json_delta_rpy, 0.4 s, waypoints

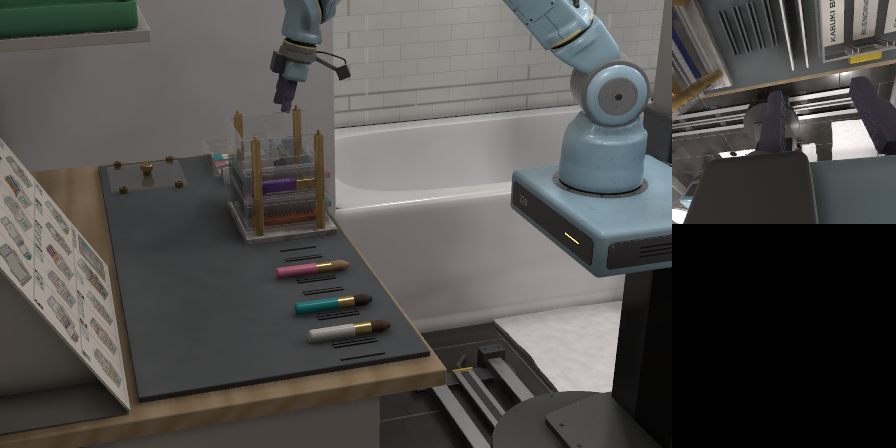R 571 -278 156, 26 1 -96, -1 -100 -1, 54. Base. Camera 967 1447 665, -25 -89 -39, -96 28 -1

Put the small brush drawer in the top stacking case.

{"arm": {"position": {"x": -21.4, "y": -86.6, "z": -87.4}, "rotation": {"roll": -0.1, "pitch": 4.8, "yaw": 0.1}, "grip": 0.74}}
